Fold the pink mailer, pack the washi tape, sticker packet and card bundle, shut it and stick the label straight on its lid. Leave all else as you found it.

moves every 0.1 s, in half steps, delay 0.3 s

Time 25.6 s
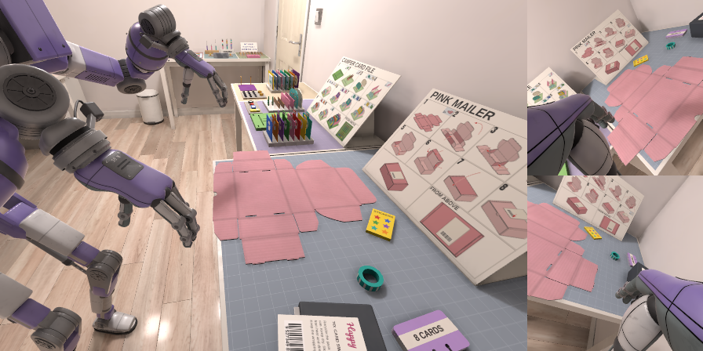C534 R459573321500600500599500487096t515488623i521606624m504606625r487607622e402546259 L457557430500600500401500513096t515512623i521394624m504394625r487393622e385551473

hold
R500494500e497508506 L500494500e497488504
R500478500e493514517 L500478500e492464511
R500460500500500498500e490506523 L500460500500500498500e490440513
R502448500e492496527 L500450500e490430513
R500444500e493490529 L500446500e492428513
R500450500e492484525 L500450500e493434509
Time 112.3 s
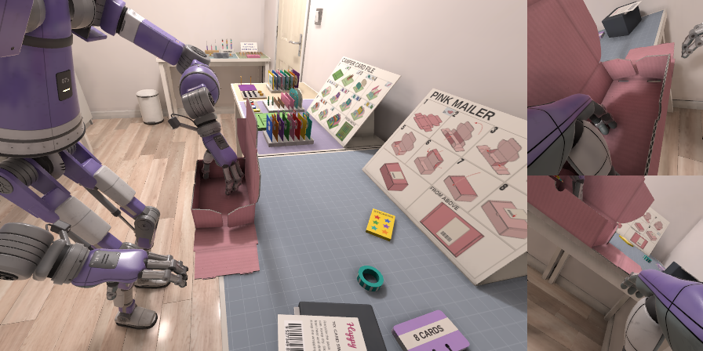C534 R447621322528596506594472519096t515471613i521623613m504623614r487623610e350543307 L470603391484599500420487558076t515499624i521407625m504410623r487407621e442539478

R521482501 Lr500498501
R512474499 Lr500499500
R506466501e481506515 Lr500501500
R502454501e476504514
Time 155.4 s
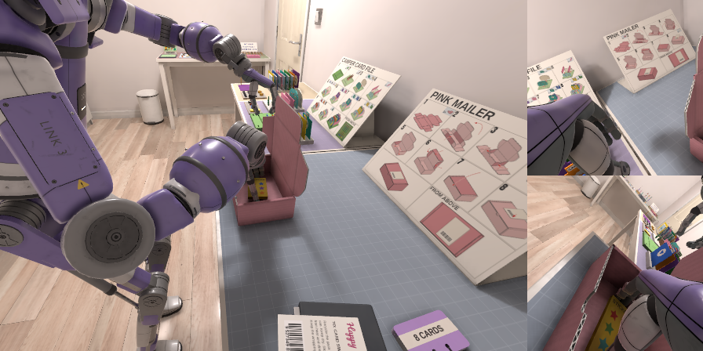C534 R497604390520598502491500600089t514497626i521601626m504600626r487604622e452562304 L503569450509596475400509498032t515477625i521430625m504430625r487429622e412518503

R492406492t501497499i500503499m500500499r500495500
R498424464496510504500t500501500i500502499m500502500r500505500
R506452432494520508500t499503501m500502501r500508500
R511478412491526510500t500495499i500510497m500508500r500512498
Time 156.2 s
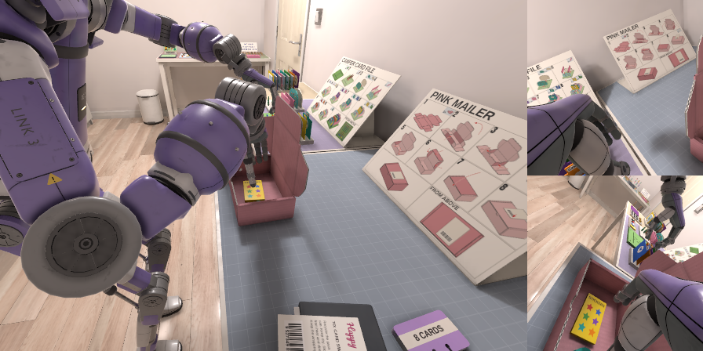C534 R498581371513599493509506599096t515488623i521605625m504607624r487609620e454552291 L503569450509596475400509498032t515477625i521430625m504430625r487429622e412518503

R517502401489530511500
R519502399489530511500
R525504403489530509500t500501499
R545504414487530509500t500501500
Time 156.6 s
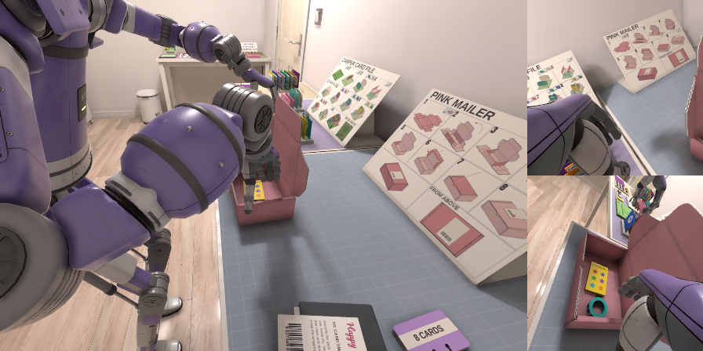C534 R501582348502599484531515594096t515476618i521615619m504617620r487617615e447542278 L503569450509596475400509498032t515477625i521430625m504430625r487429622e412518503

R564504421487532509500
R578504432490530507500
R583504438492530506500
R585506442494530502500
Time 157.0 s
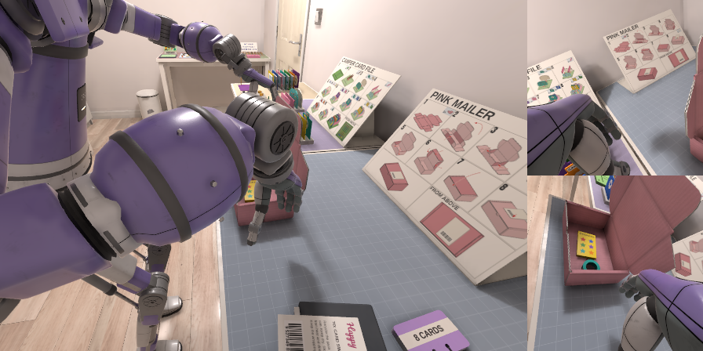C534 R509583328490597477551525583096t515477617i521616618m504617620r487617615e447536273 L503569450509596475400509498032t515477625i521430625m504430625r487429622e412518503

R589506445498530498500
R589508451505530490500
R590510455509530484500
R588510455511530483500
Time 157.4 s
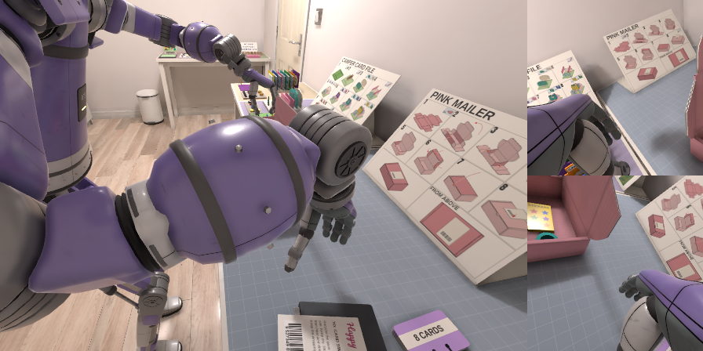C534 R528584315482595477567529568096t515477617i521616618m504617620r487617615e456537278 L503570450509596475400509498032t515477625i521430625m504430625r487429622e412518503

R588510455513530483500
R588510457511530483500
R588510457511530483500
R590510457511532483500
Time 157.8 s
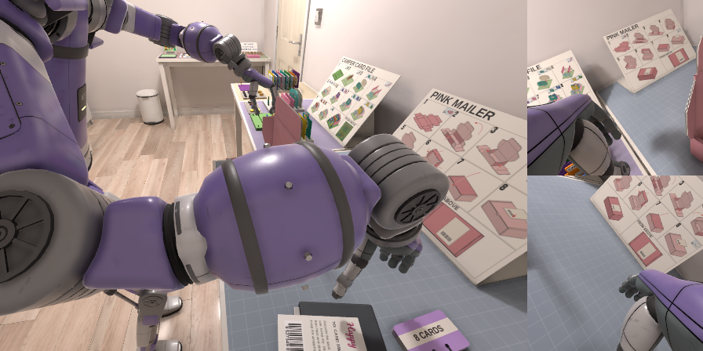C534 R548586305488599489584516552096t515477617i521616618m504617620r487617615e462539284 L503569450509596475400509498032t515477625i521430625m504430625r487429622e412518503

R584510458511530483500
R551506477505518488500
hold
hold
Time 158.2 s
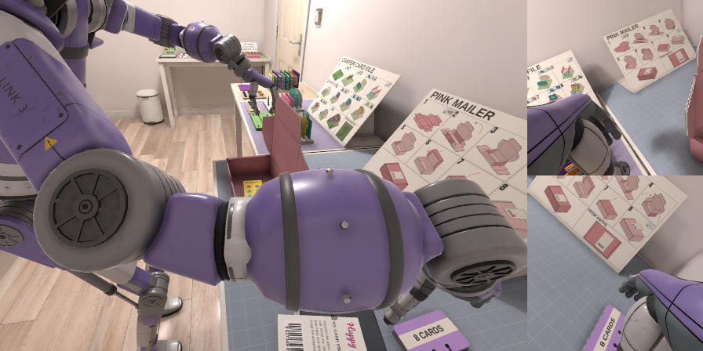C534 R567588295498600500595502531096t515477617i521616618m504617620r487617615e473537294 L503570450509596475400509498032t515477625i521430625m504430625r487429622e412518503

hold
R504532500
R504562500
R502564502
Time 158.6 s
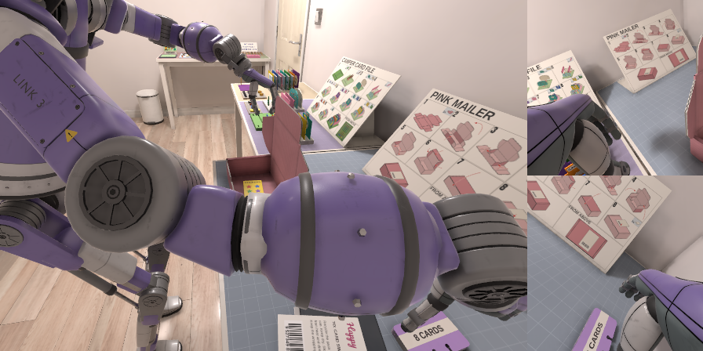C534 R569588295500600500596500529096t515477617i521616618m504617619r487617615e474537295 L503569450509596475400509498032t515477625i521430625m504430625r487429622e412518503

R502552500
R502544500
R502534500
R500520500
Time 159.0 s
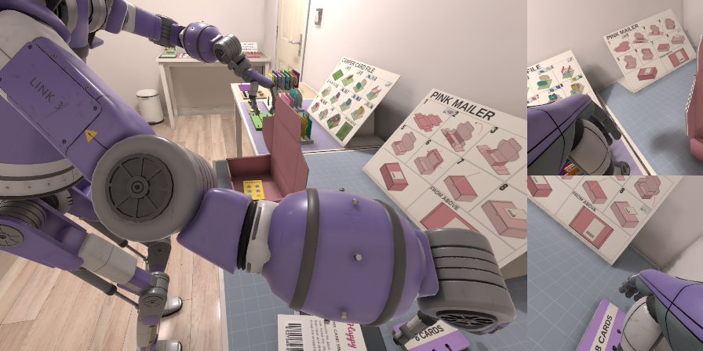C534 R570601295500600500596500529096t515477617i521616618m504617619r487617615e477538301 L503570450509596475400509498032t515477625i521430625m504430625r487429622e412518503

R500506500
hold
Rt500503501i500498501m500496502r500499501
Rt500508505i500492505m500491505r500493505
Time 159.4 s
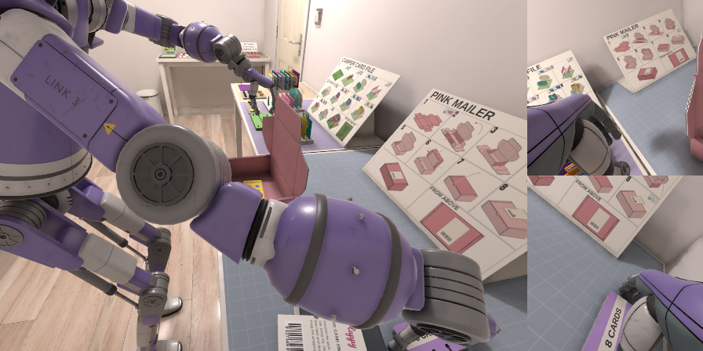C534 R570606295500600500596500529096t515477617i521616618m504617619r487617615e479536304 L503570450509596475400509498032t515477625i521430625m504430625r487429622e412518503

Rt500511506i500489506m500487505r500489506
Ri500489506m500487504r500488505
Rt500510503i500489503m500487502r500489502
Rt500510501i500491501m500489501
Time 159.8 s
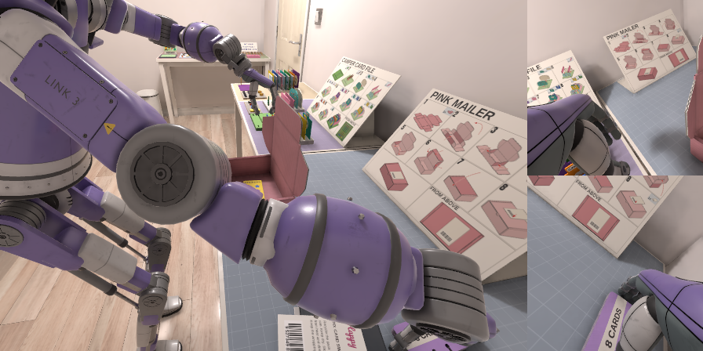C534 R570605295501600500596499529096t515484622i521609622m504611623r487611619e479536304 L503569450509596475400509498032t515477625i521430625m504430625r487429622e412518503

Rt500504501i500502499m500503499r500499500
Rt500509503i500501500m500504500r500501500
Rt500514504i500497502m500502501
Rt500512503i500494502r501498501
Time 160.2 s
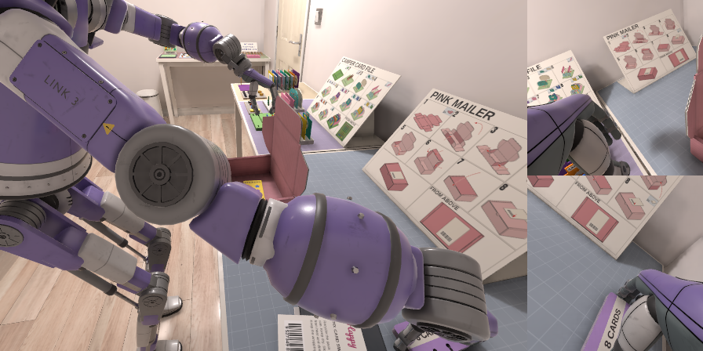C534 R570605295501600500596499529096t515488623i521603624m504603624r487602621e479537304 L503570450509596475400509498032t515477625i521430625m504430625r487429622e412518503

Rt499514503i500489503m500495501r501495501
hold
Ri500490503r500496501
hold
hold
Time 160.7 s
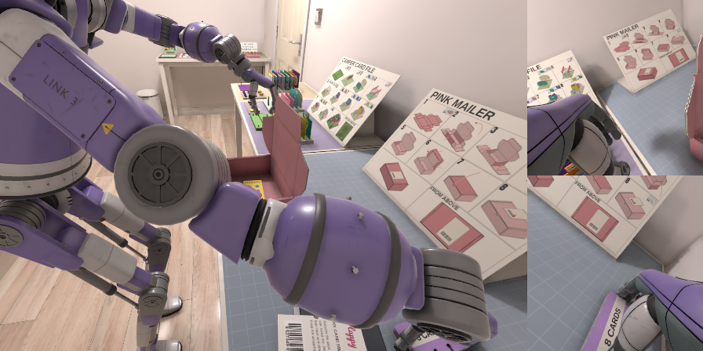C534 R570605295501600500596499529096t515490624i521604624m504605625r488603621e479537304 L503570450509596475400509498032t515477625i521430625m504430625r487429622e412518503

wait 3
R498476500
R496444502
R488418505500496504500
R471412513504490508500
R449424523505480512500
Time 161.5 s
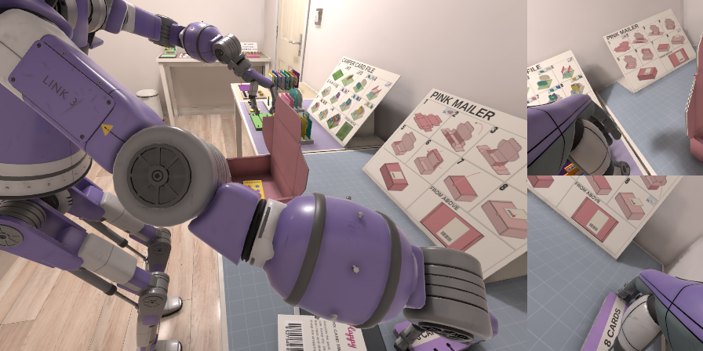C534 R570601295500600500596500529096t515490624i521604625m504604625r487604621e476538300 L504570450509596475400509498032t515477625i521430625m504430625r487429622e412518503

R428440532505474516500
R420450536505472518500
R418452536507470518500
R416454538507468518500
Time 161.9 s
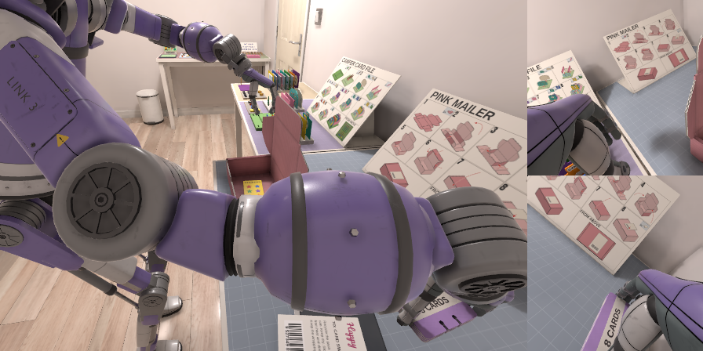C534 R562584299494600501592505539096t515490624i521604625m504604625r487603621e469538290 L503570450509596475400509498032t515477625i521430625m504430625r487429622e412518503

R416458540507470516500
R412474543506470508500
R409492547504468498500
R407508549505468490500
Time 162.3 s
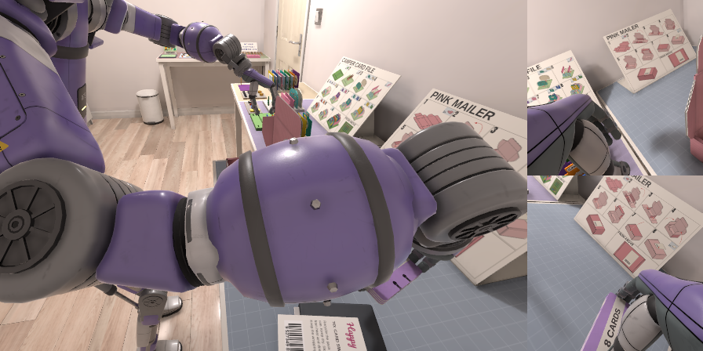C534 R543574307481598502580514558096t515490624i521604625m504604625r487603621e462536282 L503570450509596475400509498032t515477625i521430625m504430625r487429622e412518503

R409518549505470484500
R407522551503468480500
R413520552503468480500
R421520564503468484500
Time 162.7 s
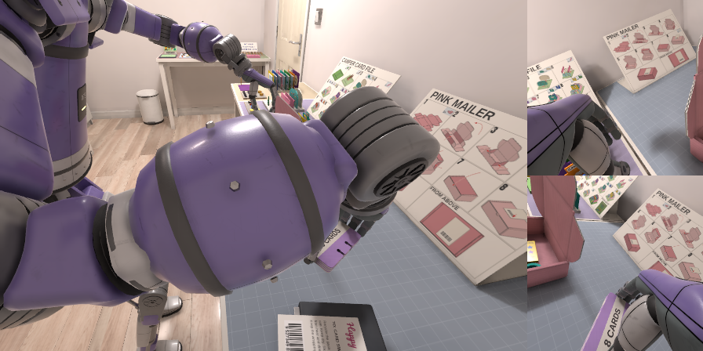C534 R523573317485599500565510576096t515490624i521604625m504604625r487603621e446539274 L503570450509596475400509498032t515477625i521430625m504430625r487429622e412518503

R438518575503470488500
R463514588502472494500
R483510597502474500500
R491508604500476502500e556534549
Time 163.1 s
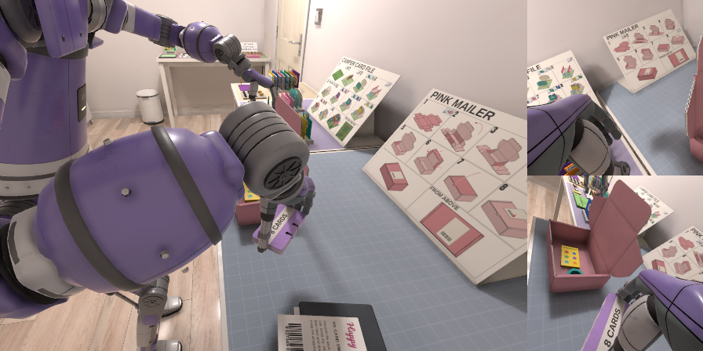C534 R506577331499600499546501589096t515490624i521604625m504604625r487603621e434543273 L503569450509596475400509498032t515477625i521430625m504430625r487429622e412518503

R491508604500476502500e555540561
R491508604502474500500e553538567
R491508604502474500500e552536571
R491508602500476500500e550532575
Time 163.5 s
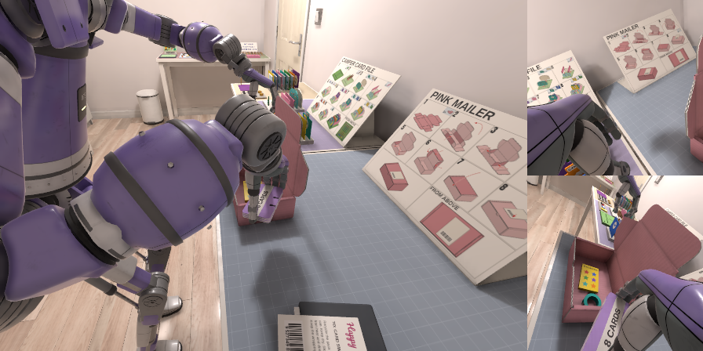C534 R502580352501600499528500596096t515490624i521604625m504604625r487603621e445549283 L504569450509596475400509498032t515477625i521430625m504430625r487429622e412517503

R489508602500476500500
R489506602502474500500
R491506594502476500500
R495504560500486500500
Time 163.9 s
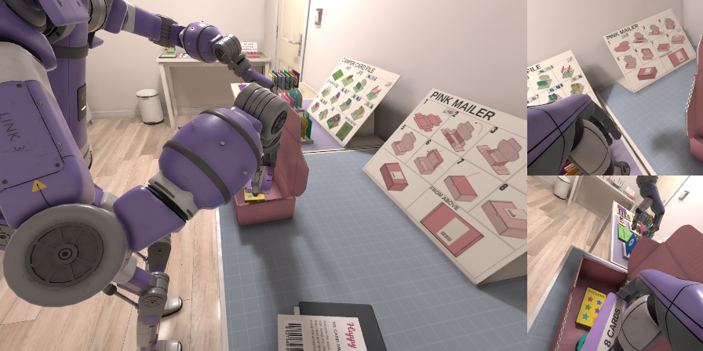C534 R500582375500600499508501600096t515490624i521604625m504604625r487603621e457557300 L503570450509596475400509498032t515477625i521430625m504430625r487429622e412518503

hold
R500500500
hold
R500506500
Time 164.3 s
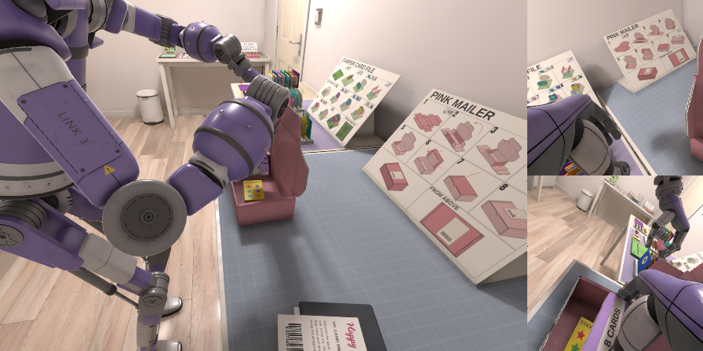C534 R498583391500600499494501600096t515490624i521604625m504604625r487603621e463558311 L504570450509596475400509498032t515477625i521430625m504430625r487429622e412518503

R500538500
R502568498
R502570498t499513503m500497501r501495501
R500556500
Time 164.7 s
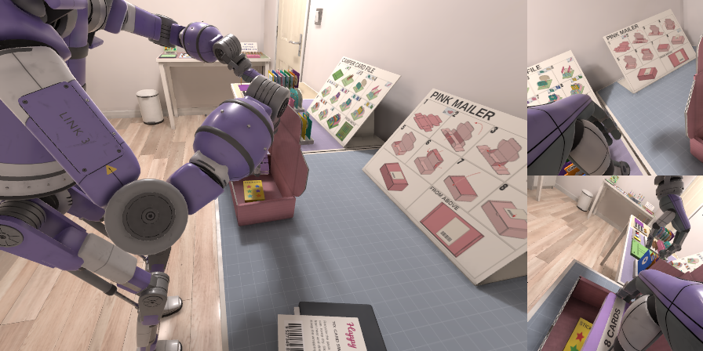C534 R498585391500600500495500600096t515490624i521604625m504604625r487603621e461559310 L503570450509596475400509498032t515477625i521430625m504430625r487429622e412518503

R500544500
R500532500
R500516500502502500500
hold
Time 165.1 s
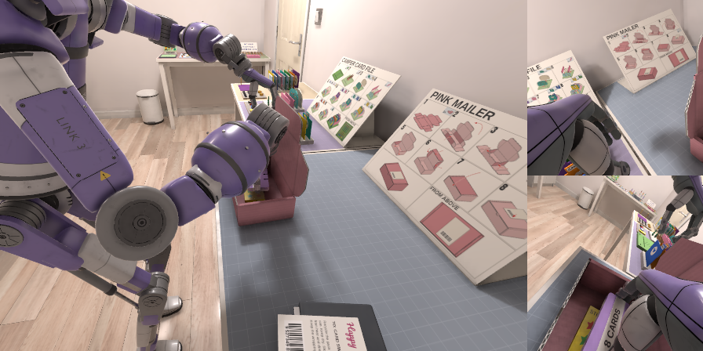C534 R498599391500600500495500600096t515489623i521604625m504603625r488603622e457562310 L503570450509596475400509498032t515477625i521430625m504430625r487429622e412518503

R500502500i499493502m500499500r500497501
hold
R500502500498500500500t500511503i500494502r500497501 L500500500500498500500
Rt500503501i500498501m500499500r500499500 L498500500496490500500
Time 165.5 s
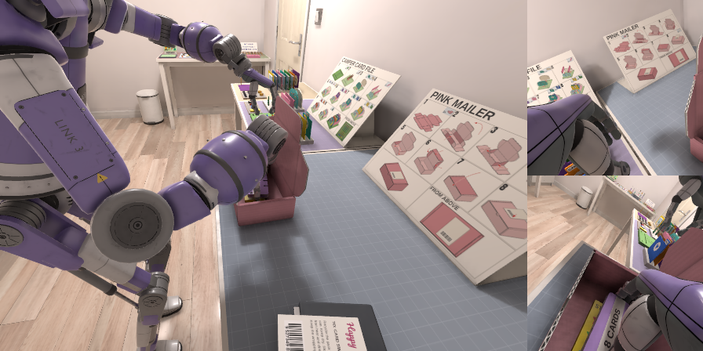C534 R498602391500600501496499600096t514489623i521604625m504603625r488603622e456562310 L503569450509596475400509498032t515477625i521430625m504430625r487429622e412518503

R500498500t500499500i500499500m500500501r501500500 L498500500494482500500
R498472500t500499500i500501500m500501500r500501500 L498498502494478500500
R498442500t500499500m500502500r500502500 L496498500494476500500
R494420498500504502500t500498499i500505498m500503499r500504500 L496498500494476498500
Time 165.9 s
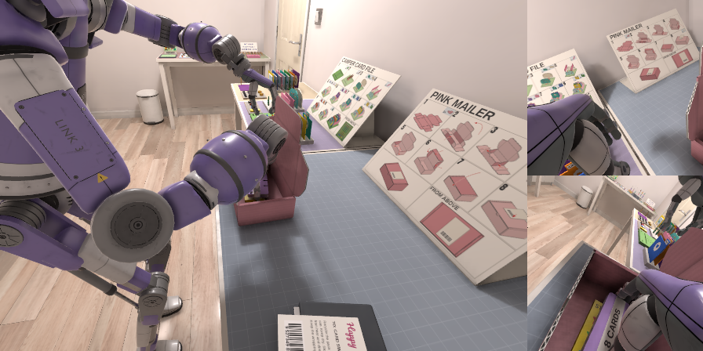C534 R498602391500600500496500600096t515487623i521604625m504604626r488603622e456562310 L503569450511596474401509490032t515477625i521430625m504430625r487429622e411518503

R490414495500508504500t500502501i500498501m500498500r500498500 L496500500492476498500
R490438493500518508500t501510502i500492501m500491500r500491500e504496498 L496500500492476500500
R490468493501528512500t501515502i500489500m500488500r500489500 L496500500494476500500
R490486493501534514500t500514501i500490499m500488500r500489500 L496500500494476500500
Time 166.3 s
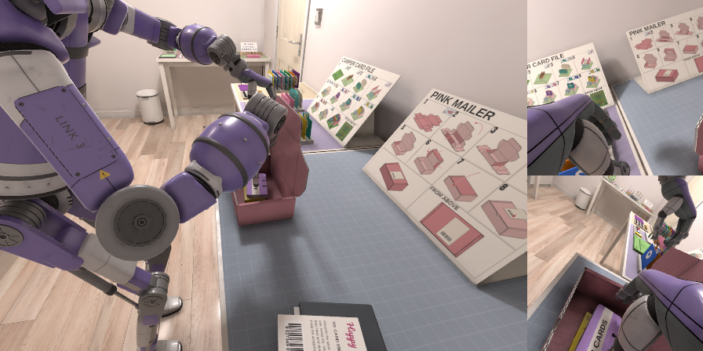C534 R497586390499600500499500600096t514486622i521603625m504606625r488606622e460559309 L503569450517594471404509472032t515477625i521430625m504430625r487429622e410521502

R490492493501534514500i500491499m500488500r500489500 L496500500494476500500
R492494494501532514500i500489500m500488500r500489500 L496498500494478500500
R492496492501534514500t500503498i500494500m500495500r500496500 L496500500494478500500
R492498492499534514500t500508500i500496500m500495500r500495500 L496500500494478500500
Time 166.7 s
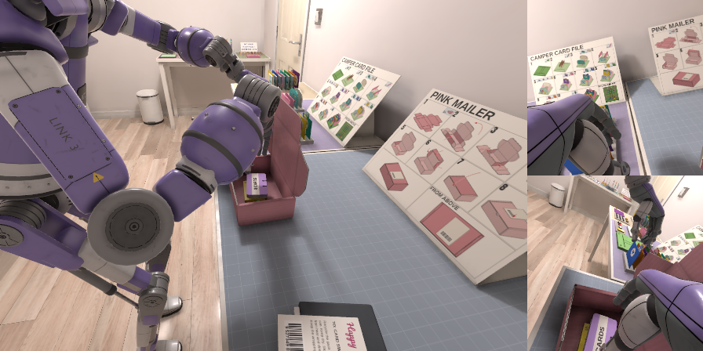C534 R494581389490599502522500598071t515504626i521589625m504590625r488590622e457561308 L502569450523593470411507454032t515477625i521430625m504430625r487429622e410523501

R492500492499534514500t500504500i500497500m500498500 L496498498492476498500
R492500494501532514500t501514499i500490499m500494499 L496500500492476500500
R490500491501532514500t500503500i501500500m499499500 L496500500494478500500e510506495
R490498491501534514500t500508500i500498500m500498500 L496498500494478500500
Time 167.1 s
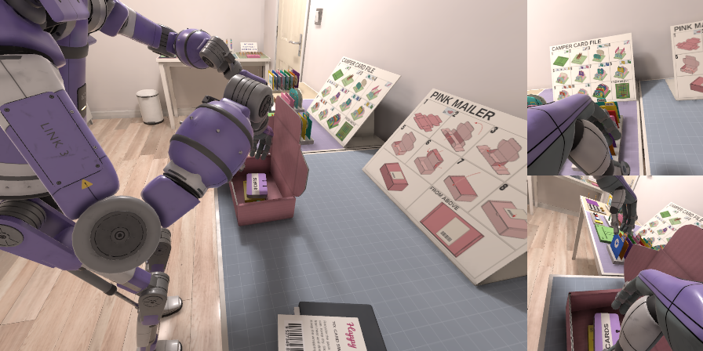C534 R492580387480598507547503588057t515509625i520581625m505582625r488583622e453563307 L501568450529591470421505439032t515477625i521430625m504430625r487429622e411526500

R492498492501532514500t499497500i500504500m500502500 L496500498494476500500
R492500492499534514500t500497500i500503500 L496500500494476500500
R492500494499532512500 L498500500494478500500
R494500496500520508500 L498500500496486500500
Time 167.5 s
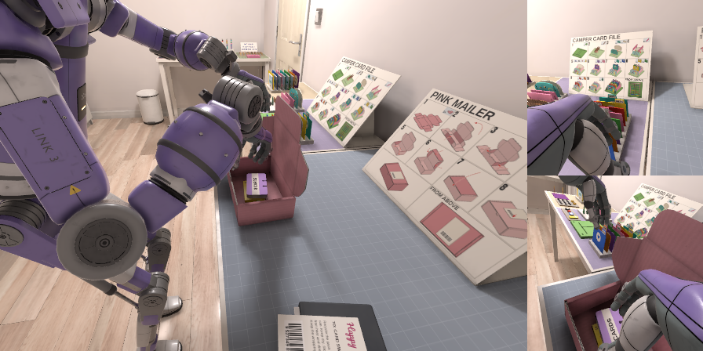C534 R490580386472595514566509574047t515517624i521578625m504580625r488582622e448565307 L501568450535589471433502426032t515477625i521430625m504430625r487429622e413528498

hold
hold
B499501499
B494505492
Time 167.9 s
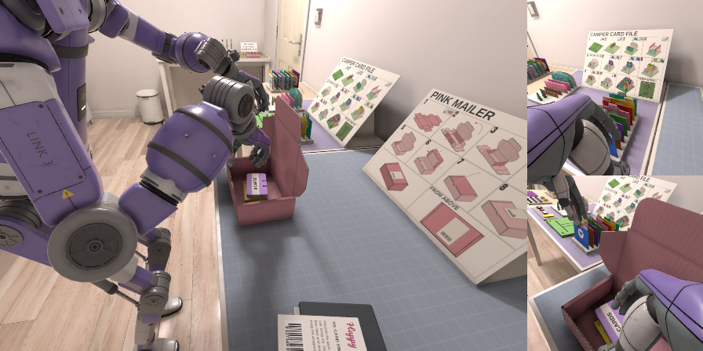C534 R489580385469593519577513563053t515513624i521581625m504581625r488582622e445566308 L500568450538588472441500419032t515477625i521430625m504430625r487429622e415530497

B486512479
B477520465
B470527454
B465531448
B464532447
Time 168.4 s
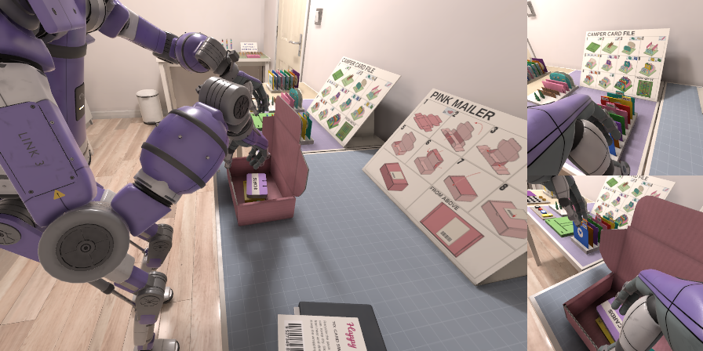C534 R485580383469593520579513560054t515513624i521581625m504581625r488582622e434566308 L499568447536588471438500422032t515477625i521430625m504430625r487429622e415530499

B467529451
B473524458
B482516472
B491508486
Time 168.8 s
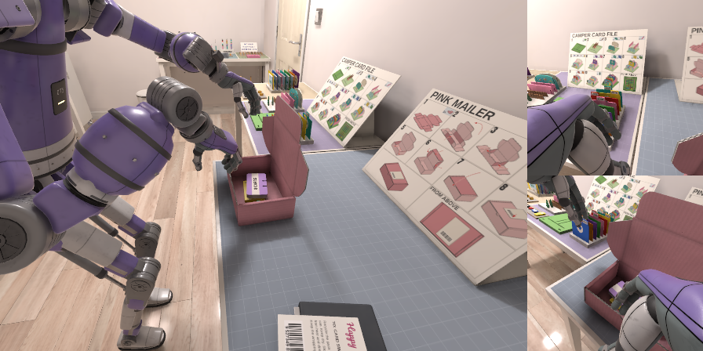C534 R466580379473593524587513547054t515513624i521581625m504581625r488582622e405566312 L490568440532588465426500432032t515477625i521430625m504430625r487429622e416530504

hold
hold
hold
hold
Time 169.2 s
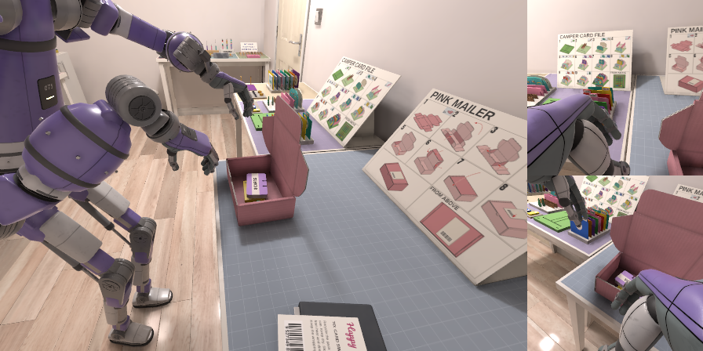C534 R457580378475593526591513540054t515513624i521581625m504581625r488582622e395566315 L486568437529588463422500438032t515477625i521430625m504430625r487429622e416530505

hold
hold
hold
R534502488 L514504472
